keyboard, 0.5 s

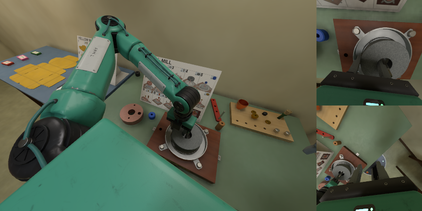R 366 252 55, 0 100 0, 45 0 -89, 44. L 94 462 237, 2 100 -1, 83 -2 -56, 49. Base. Camera 552, 0 76 64, 100 0 0

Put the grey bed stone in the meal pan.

L> d1 f23 s1 x10
